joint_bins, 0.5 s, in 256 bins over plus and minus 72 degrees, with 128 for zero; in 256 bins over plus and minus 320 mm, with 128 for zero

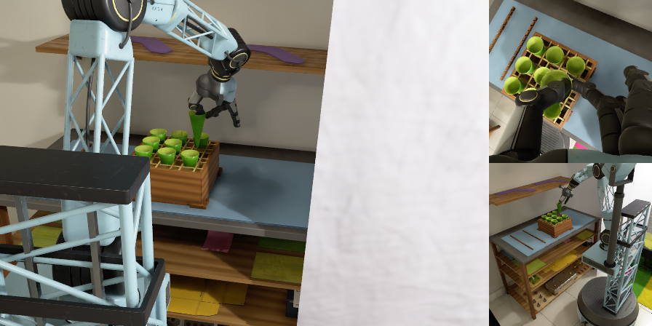R joints -4 10 -28 108 43 52 22, 704 -111 262, 46 32 -83, 39 -91 -13, 0, tips 0 -10 175, 30 97 176, 0 9 177, -30 100 175. Torso joints 331. Base. Camera -720 -345 781, 90 7 -43, 9 -99 4

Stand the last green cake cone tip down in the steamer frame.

130 134 132 139 139 115 113 0 128 128 128 128 128 128 128 128 128 128 128 128 128 128 128 128
